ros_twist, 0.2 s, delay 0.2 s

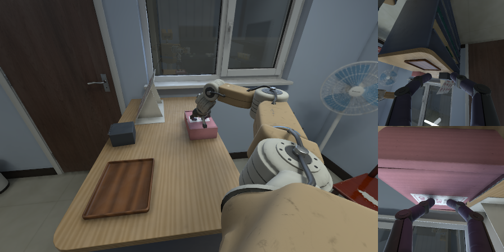R 399 -766 943, 39 -59 -71, 80 60 -5, 23, tips 0 -21 146, 0 19 146. L 534 110 987, 10 -80 -59, 96 24 -16, 38, tips 0 27 146, 0 -27 147. Base. Head -60 30. Camera 70 -79 1344, 43 -75 -51, -87 -50 0

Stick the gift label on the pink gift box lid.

right_twist: {linear: {x: 0.000, y: 0.000, z: 0.000}, angular: {x: 0.00, y: 0.00, z: 0.00}}
right_gripper: {position: 0.027}
right_thumb: {thumb_x: 0.000, thumb_y: 0.000, thumb_z: 0.000}
right_index: {index_x: 0.000, index_y: 0.000, index_z: 0.000}
left_twist: {linear: {x: 0.000, y: 0.000, z: 0.000}, angular: {x: 0.00, y: 0.00, z: 0.00}}
left_gripper: {position: 0.038}
left_thumb: {thumb_x: 0.000, thumb_y: 0.000, thumb_z: 0.000}
left_index: {index_x: 0.000, index_y: 0.000, index_z: 0.000}
cmd_vel: {linear: {x: 0.000, y: 0.000}, angular: {z: 0.00}}
head: {pan: 0.00, tilt: 0.00}
